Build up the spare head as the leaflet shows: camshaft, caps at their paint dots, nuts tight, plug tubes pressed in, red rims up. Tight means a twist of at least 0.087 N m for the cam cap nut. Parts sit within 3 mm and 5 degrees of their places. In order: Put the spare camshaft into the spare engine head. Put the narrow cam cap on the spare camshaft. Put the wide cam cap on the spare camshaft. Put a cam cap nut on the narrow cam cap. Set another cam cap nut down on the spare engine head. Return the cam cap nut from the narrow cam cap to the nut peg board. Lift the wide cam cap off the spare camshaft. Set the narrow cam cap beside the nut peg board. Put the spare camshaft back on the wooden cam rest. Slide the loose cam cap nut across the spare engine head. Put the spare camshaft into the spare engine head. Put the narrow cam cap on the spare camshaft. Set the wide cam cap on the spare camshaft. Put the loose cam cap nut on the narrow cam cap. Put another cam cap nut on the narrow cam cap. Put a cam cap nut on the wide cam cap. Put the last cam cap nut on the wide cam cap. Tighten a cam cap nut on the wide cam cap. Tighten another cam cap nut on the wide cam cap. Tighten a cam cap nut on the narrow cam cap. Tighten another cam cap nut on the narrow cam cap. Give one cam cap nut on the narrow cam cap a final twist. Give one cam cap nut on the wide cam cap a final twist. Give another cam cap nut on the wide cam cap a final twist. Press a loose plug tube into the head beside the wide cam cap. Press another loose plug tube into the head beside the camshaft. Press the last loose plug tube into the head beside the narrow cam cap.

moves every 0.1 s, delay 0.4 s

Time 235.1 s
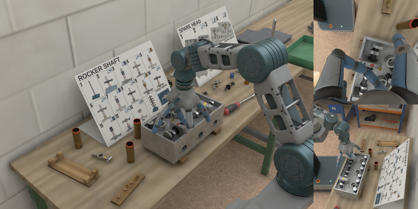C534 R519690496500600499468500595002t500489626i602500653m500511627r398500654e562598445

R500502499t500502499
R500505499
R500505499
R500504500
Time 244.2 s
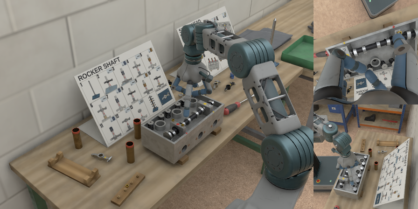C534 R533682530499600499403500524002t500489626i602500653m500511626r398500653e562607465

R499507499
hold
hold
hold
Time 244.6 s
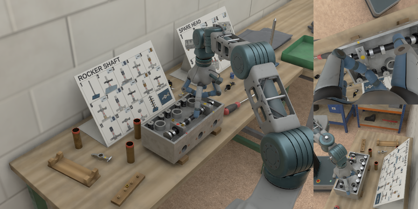C534 R539689535500600499403500525002t500489626i602500653m500511626r398500653e564610469

R500502499
R500504499
R500505499
R500505499501500500500
R500504499
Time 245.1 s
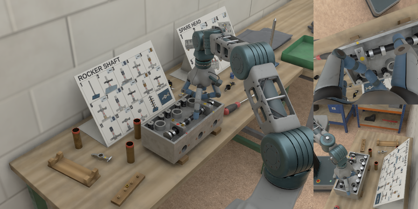C534 R539690534500600500403500525002t500489626i602500653m500511626r398500653e564610468

R500503500
R500503500t500501500m500497498
R500500500
hold
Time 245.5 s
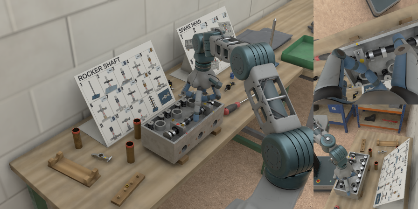C534 R539692534500600501403499525002t500490626i602500653m500511626r398500653e564611468

hold
Rm500497497
Rt500502499
hold
Rt500501499m500498498
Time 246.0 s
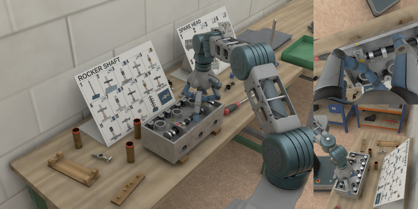C534 R539692534500600501403500525003t500489627i602500653m500511627r398500653e564611468

Rt500500499m500499499
Rt500499500m500501500
Rt500496500m500503500
Rt500494500m500506500
Rt500494500i510500494m500506500r489500494
Ri513500492m500505501r486500491
Ri517500489r486500490
Ri513500491r489500491
Ri510500492r491500493
hold
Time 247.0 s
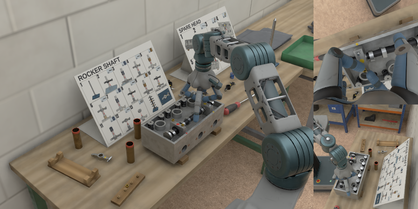C534 R539692534500600501403499525015t500483627i609500649m500517627r390500649e564611468

Rr496500497
hold
R500498499i501500499
R499488498
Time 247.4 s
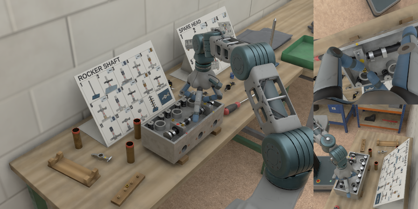C534 R539692534500600501403499525016t500482627i622500640m500518627r378500640e564611468

R498478493502500500500t500499500m500501500
R491480475510501503500
R485489454517501505500
R482493441521501506500
R480496441521500507500
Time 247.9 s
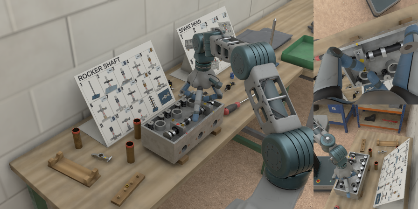C534 R539689534500600501403499525017t500482627i624500638m500518627r376500638e564608466

R479499442519500507500
R478500443516500506500e511485446
R475501444511500506500e507491457
R472502446506500505500e502493468
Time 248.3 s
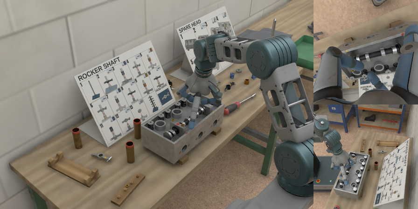C534 R532684515492596527404485524018t500481627i624500638m500519627r376500638e573592437

R469503449501499505500e498495479
R467504452496499504500e495496490
R463506456491499502500e489498501
R459509460488499501500e481500510
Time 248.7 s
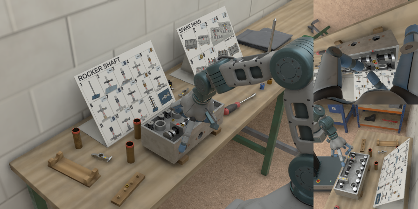C534 R523684491483587546407471520018t500481627i624500638m500519627r376500638e576587418

R454513466486500498500
R452517472484500495500
R449521480483500492500
R448524486483500491500
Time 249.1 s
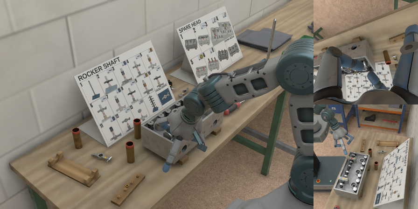C534 R506686469478590538408468523018t500481627i624500638m500519627r376500638e572586417

R449528489483500490500
R453533491485500491500
R468538495490500494500
R483540498494500497500
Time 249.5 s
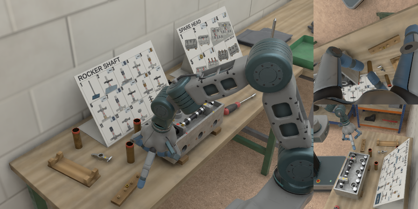C534 R489694459487597519406482528018t500481627i624500638m500519627r376500638e550593427

R495532499
R499523500
R501511500
R501504500
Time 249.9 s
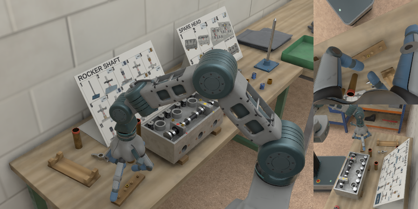C534 R472709455501600501405500531018t500481627i624500638m500519627r376500638e528605436

hold
hold
R500506500500501500500
R500512501500502500500e497510501
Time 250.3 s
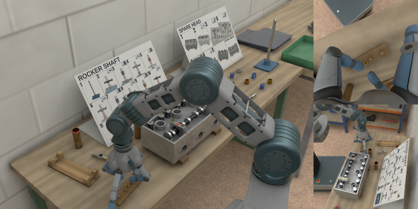C534 R471717454500600500405501531018t500481627i624500638m500519627r376500638e526608437

R499514501
R500512500501501500500
R500511500
R500509500
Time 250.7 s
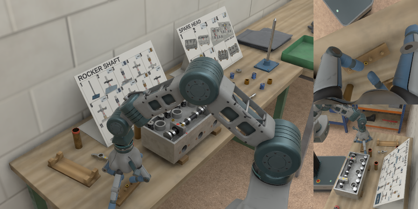C534 R471720454500600500405500532018t500481627i624500638m500519627r376500638e525609437

R500505500
hold
hold
R500500500t500504501m500495500
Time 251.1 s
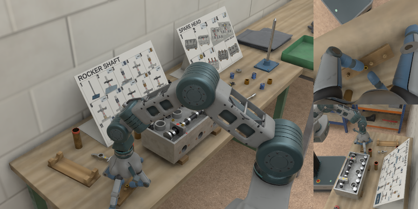C534 R471724455500600500406500533018t500481627i624500638m500519627r376500638e523612438

hold
Rt500505500m500495500
Rt500505500m500501500
Rt500505500
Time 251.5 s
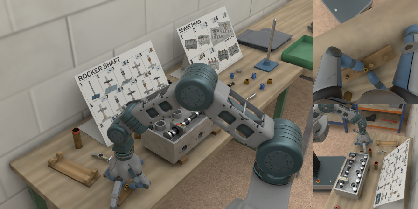C534 R471725455500600500406500533017t500482627i624500638m500518627r376500638e523612438

Rt500505500
Rt500505500
Rt500500499m500498499
Rt500500499i498500502m500496497r502500502
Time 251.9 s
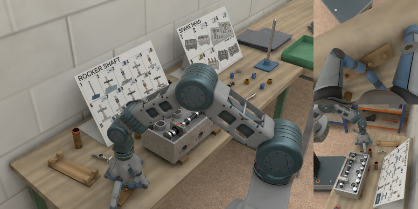C534 R471725455500600500406500533008t500489627i624500638m500516628r376500638e523612438

Ri495500504m500495497r506500505
Rt500501499i493500506r507500506
R500498500i493500505r507500506
R500487500i493500505m500499500r507500505
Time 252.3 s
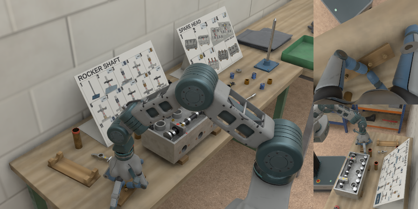C534 R471725455500600500406500533005t500491626i623500639m500515627r377500639e523612438

R501472500i493500505r507500505
R503455502500502500500t500501499i495500504r506500504
R505444506500504500500i496500503r507500505
R511442514499508500500i495500503m500499500r507500505e527478499
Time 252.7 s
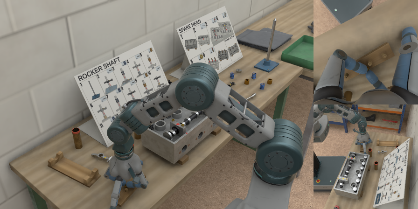C534 R471722455500600500406500533002t500492626i617500644m500513626r384500645e524611437

R517445520499511500500i495500504r506500504e529481501
R523450528500515499500i495500503r502500501e528484502
R528457534500517499500t500501500i496500503m500498499e526488505
R534468540500517499500i494500504
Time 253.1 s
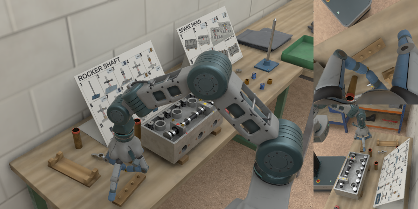C534 R474698459499600500409499541002t500492626i610500648m500513627r393500651e533601436

R538477544500517499500r502500501
R540486545500516499500t500502499
R541492546500515500500r503500501
R543495545500515500500r502500501
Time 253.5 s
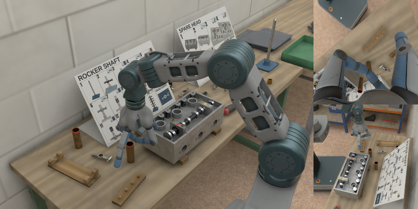C534 R487681474500600500421500561002t500492626i605500652m500513627r394500652e545595438

R544497544500514500500i500500499m500497498r502500501e518506515
R545500542500513500500
R548502541500513499500
R549503538500512499500
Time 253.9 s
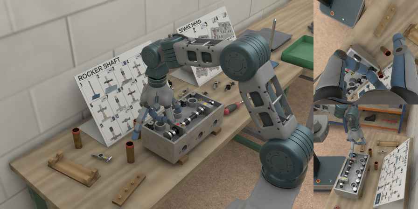C534 R502678491500600500435500576002t500493626i602500654m500514627r397500653e554594444

R549504536501511500500
R551506535501511500500
R551508534501511500500e519512518
R545513530501509499500e516514517
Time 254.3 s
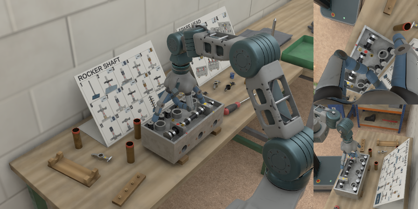C534 R522678509500600499450501587002t500493626i602500653m500514628r398500654e561597451

R536517523501507500500
R520520513501505500500
R507519505
R500512500
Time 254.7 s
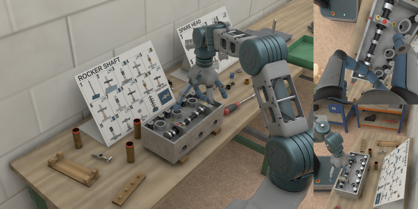C534 R543682524500600500464500593002t500493626i602500653m500514628r398500654e568602459

hold
hold
hold
hold
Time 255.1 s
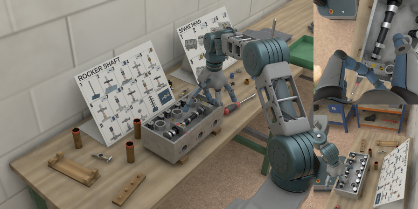C534 R548690528500600500468500595002t500493626i602500653m500514628r398500654e570605462

R500502500
R500505500
R500505500
R500504500
R500503500
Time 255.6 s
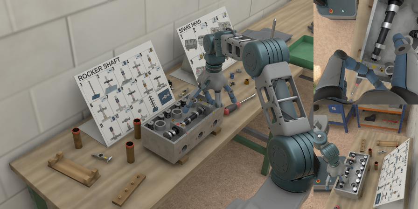C534 R548690528500600500468500595002t500493626i602500653m500514628r398500654e570605462

R500503500
R500503500
R500500500t500502499i500500501
hold
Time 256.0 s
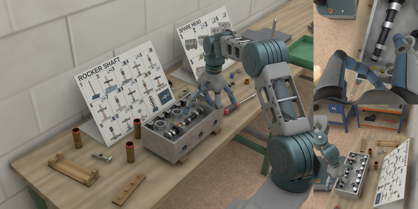C534 R548692528500600500468500595002t500493627i602500653m500513628r398500654e570605462

hold
hold
hold
hold
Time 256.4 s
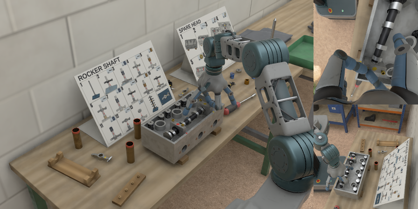C534 R548692528500600500468500595002t500492627i603500653m500513627r398500654e570605462

Rm500498498
R500500500499500500500t500500499m500499499
Rt500499500m500501500
Rt500496500m500503500
Rt500494500m500506500
R500500500t500491500i511500493m500504500r489500494
Ri514500491r486500491
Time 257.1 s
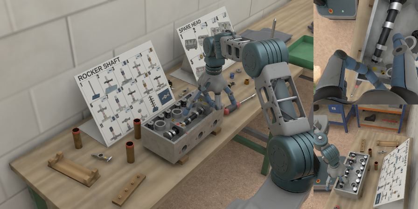C534 R548692528500600500468500595002t500492627i602500654m500513627r398500654e570605462

Ri514500490r486500490
Ri512500491r488500490
Ri509500492r491500492
hold
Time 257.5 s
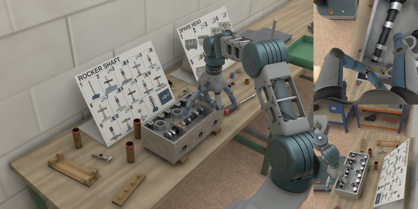C534 R548692528500600500468500595016t500483627i612500648m500518627r387500648e570605463

Rr497500497
Ri502500498
R500499500r499500499
R500491500
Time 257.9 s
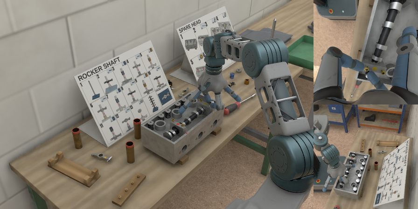C534 R548692528500600500468500595017t500482627i622500640m500518627r378500640e570605463

R500483500
R500482500
R500486500
R500492500
hold
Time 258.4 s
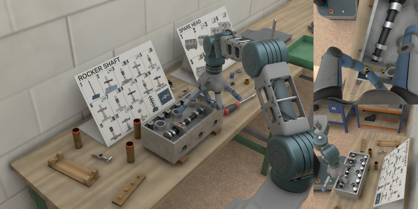C534 R548689528500600500468500595017t500482627i624500638m500518627r376500638e570604462

hold
hold
Rt500497504i499500501m500502504r501500501
Rt500483520i492500507m500516520r508500507
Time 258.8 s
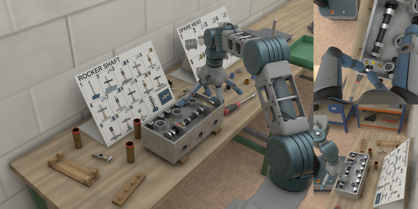C534 R548684528500600500468500595017t500482627i624500638m500518627r376500638e570603461

Rt500459531i481500514m500545532r519500514
Rt500436526i474500517m500563527r526500517
Rt500444510i476500513m500557512r523500513
Rt500467499
Rt500486497i493500503m500519496r507500503
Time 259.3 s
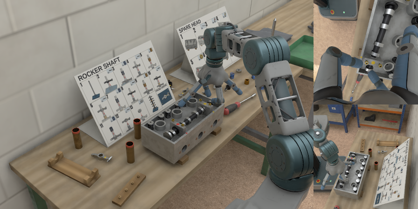C534 R548685528500600500468500595048t500465647i617500644m500532646r383500644e570603461

hold
hold
R500496500499495500500t500512500i488500500m500489500r513500501
R500493500499489500500t500512500
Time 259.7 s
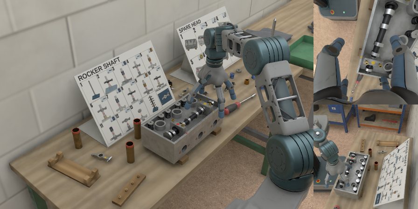C534 R548684528500600500468500595160t500408658i594500657m500590658r405500657e570603461

R500494501500482500500t500511500i489500500m500488500r512500500
R500497500500478500500t500510499i489500499m500490499r510500499
R499499500500476500500t500511500i489500500m500489500r510500500
R499499500500476500500t500511500i489500500m500489500r511500500
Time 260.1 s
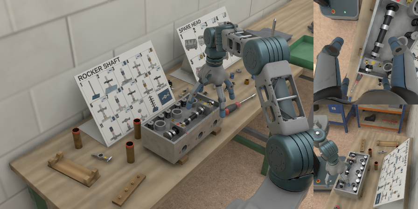C534 R548683528500600499461501592148t500417658i585500658m500584658r415500658e570603461

R500499500500476500500t500512500i488500500m500488500r511500500
R500499500501476500500t500511500i488500500m500489500r511500500
R500499501501476500500t500511500i489500500m500489500r511500500e502504499
R500499500500476500500t500511500i488500500m500489500r511500500
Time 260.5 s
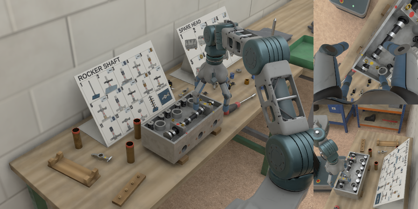C534 R548682528500600499429501570120t500431658i572500658m500570658r428500658e570603461

R500500500500476500500t500512500i488500500m500488500r511500500
R499500500500476500500t500512500i488500500m500488500r511500500
R500500500500476500500t500512500i488500500m500488500r512500500
R500500500500476500500t500513500i488500500m500488500r512500500
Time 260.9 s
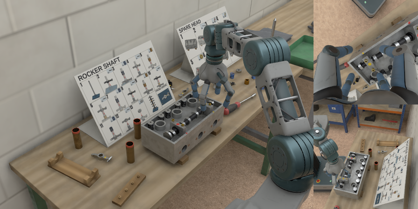C534 R548682528500600500410500544097t500443658i560500658m500559658r440500658e571604461

R500500500500476500500t500513500i487500500m500487500r513500500
R499499500500476500500t500513500i487500500m500487500r513500500
R500499500500476500500t500513500i487500500m500487500r513500500
R500500500500476500500t500513500i487500500m500487500r513500500
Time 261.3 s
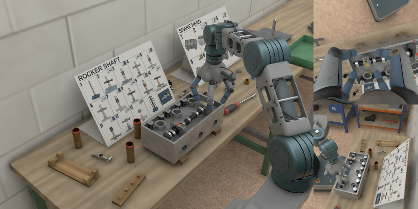C534 R548682528500600500400500509068t500458658i546500658m500545658r453500658e571604461

R500500500500476500500t500513499i487500499m500487499r514500499
R500500500501476500500t500513499i487500499m500487499r514500499e501503500
R500500500501476500500t500506500i487500500m500487500r513500500
R500500500500476500500t500505500i489500500m500489500r512500500
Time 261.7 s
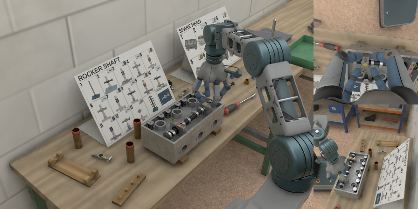C534 R548682528500600500404500473036t500475658i530500658m500530658r468500658e571604461

R499499501500476500500t500503500i495500500m500495500r505500500
R499500500500475500500t500501500i498500500r503500500
R500499500500475500500t500504498i495500497m500495497r505500497
R500500500500476500500t500501500i499500500m500499500r501500500
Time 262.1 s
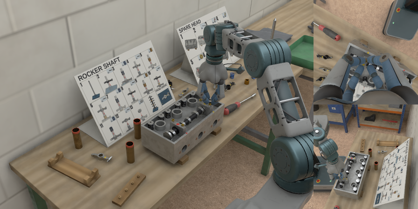C534 R548682528500600500420500441010t500486658i516500658m500515658r483500658e571605461

R500500500500477500500t500504498i495500497m500495497r506500497
R500501500500478500500t500506497i490500495m500490495r510500495
R500501500501483500500t500509495i486500492m500486492r514500492e502505499
R500502500501489500500i487500493m500487493
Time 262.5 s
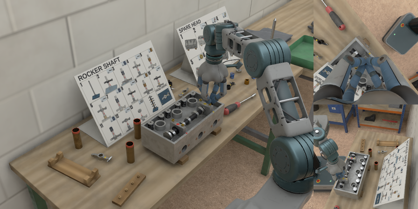C534 R547681528500600500446500416004t500488657i513500657m500512657r487500657e571605461

R500501499500494500500i487500493r513500493
hold
hold
hold
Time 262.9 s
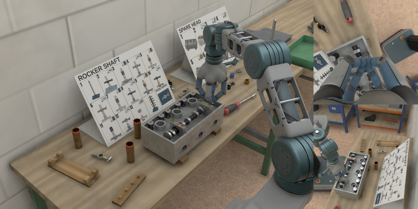C534 R548682528500600501471501404001t500490656i511500656m500510656r489500656e571606461

R501500500500478500500t500502502i498500502m500499502r502500502
R500502500500460500500m500498502
R500509500500469500500t500504501i496500501m500497501r504500501
R500514500500492500500t500503499i497500499m500497499r504500499
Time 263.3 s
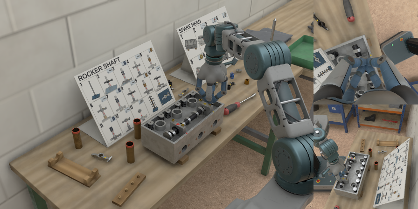C534 R547682528500600500472500404001t500490656i511500656m500510656r489500656e571606461

R500511500500523500500t500508496i490500495m500491495r510500495
R500507500500548500500t500508496i489500494m500489494r512500494
R500507500500559500500e499501501
R500507500499562500500e499502502
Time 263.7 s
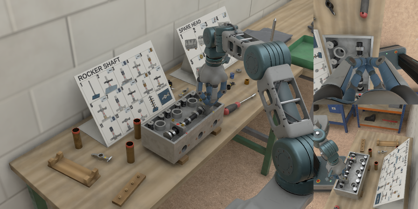C534 R547685528500600501505501400002t500490659i511500659m500511659r488500659e571607461

R500508499499562500500r507500496e498501502
R500508500499562500500e498500502
R500508499499562500500e498501503
R500508499499562500500e498501503
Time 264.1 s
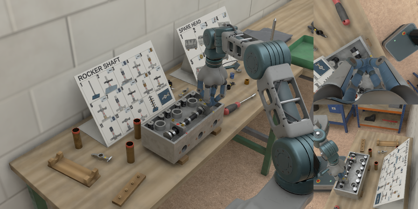C534 R547685528500600501437501422000t500494657i511500658m500510658r493500657e571606461

R500508500499562500500e498501503
R500508500499562500500e499501502
R499507500499562500500
R499507500499562501500
